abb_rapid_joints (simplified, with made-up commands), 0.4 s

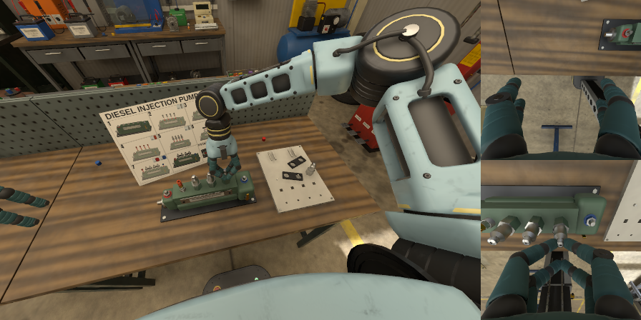R joints 118 14 -122 93 131 -73 150, 407 -31 180, -25 0 -97, 1 -100 0, 5, tips 18 -11 130, 19 10 130, -19 5 128, -19 -5 128. L joints 119 97 -90 124 -76 116 -59, 315 398 306, 0 0 -100, 0 -100 0, 112, tips 19 66 131, 19 -66 131, -19 -66 131, -19 66 131. Torso joints 783. Base. Head -13 52. Camera 126 -14 596, 60 -14 -78, -22 -98 0
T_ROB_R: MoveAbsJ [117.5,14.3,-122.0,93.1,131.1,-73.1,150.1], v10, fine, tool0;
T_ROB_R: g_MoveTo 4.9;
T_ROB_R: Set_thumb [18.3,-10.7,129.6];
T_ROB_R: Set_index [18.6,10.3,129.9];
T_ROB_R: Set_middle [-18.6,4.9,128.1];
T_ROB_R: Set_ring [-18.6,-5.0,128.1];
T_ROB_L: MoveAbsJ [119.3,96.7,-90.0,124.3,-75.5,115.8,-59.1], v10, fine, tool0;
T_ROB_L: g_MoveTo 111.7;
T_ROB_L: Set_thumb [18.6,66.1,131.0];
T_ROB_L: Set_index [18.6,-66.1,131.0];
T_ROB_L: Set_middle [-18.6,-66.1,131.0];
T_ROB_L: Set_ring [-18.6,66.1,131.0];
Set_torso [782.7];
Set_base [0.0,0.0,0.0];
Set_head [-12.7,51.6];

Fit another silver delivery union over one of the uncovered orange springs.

T_ROB_R: MoveAbsJ [131.6,8.4,-138.7,98.5,153.4,-53.8,174.8], v200, fine, tool0;
T_ROB_R: g_MoveTo 0.0;
T_ROB_R: Set_thumb [18.3,-11.7,129.6];
T_ROB_R: Set_index [18.6,11.5,129.9];
T_ROB_R: Set_middle [-18.6,6.0,128.1];
T_ROB_R: Set_ring [-18.6,-6.1,128.2];
T_ROB_L: MoveAbsJ [119.3,96.9,-89.9,124.3,-75.5,115.8,-59.3], v10, fine, tool0;
Set_base [0.1,0.0,0.0];
